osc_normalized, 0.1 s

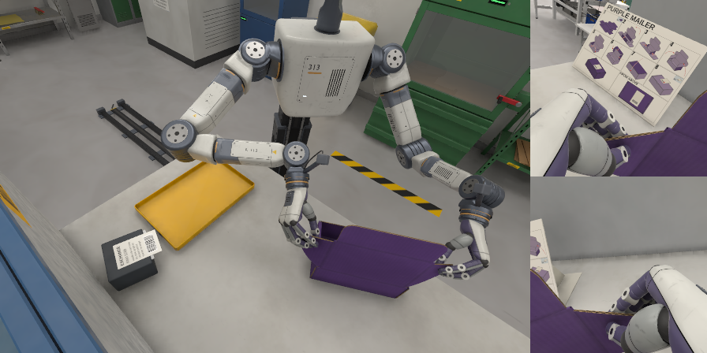R 595 -126 1073, 62 49 -61, 63 -78 2, 0, tips 14 37 124, 21 50 125, 4 53 126, -13 58 122, -29 50 110. L 699 171 1072, 19 -77 -61, -97 -23 -2, 0, tips 14 -38 124, 20 -51 125, 4 -53 125, -12 -55 123, -27 -49 110. Base. Camera 889 -336 1663, -65 15 -74, 14 99 8

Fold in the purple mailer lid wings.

[-0.015, 0.037, -0.001, 0.003, 0.002, -0.085, 1.00, 0.000, 0.000, 0.000, 0.000, 0.000, 0.000, 0.000, 0.000, 0.000, 0.000, 0.000, 0.000, 0.000, 0.000, 0.000, -0.031, -0.021, -0.006, 0.009, -0.010, 0.071, 1.00, 0.000, 0.000, 0.000, 0.000, 0.000, 0.000, 0.000, 0.000, 0.000, 0.000, 0.000, 0.000, 0.000, 0.000, 0.000, 0.000, 0.000, 0.000]
